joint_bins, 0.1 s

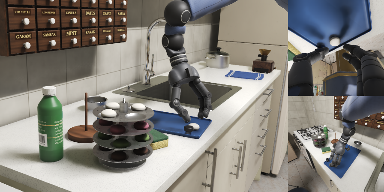R joints -12 114 1 128 -68 38 -80, 412 -474 970, -33 31 -89, -83 -54 12, 42, tips 0 -33 176, 15 32 178, -15 32 178. Torso joints 641. Camera 501 608 1307, 7 -96 -25, -100 -9 4

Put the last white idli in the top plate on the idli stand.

125 127 128 128 129 126 128 75 128 126 128 128 130 128 128 130 128 128
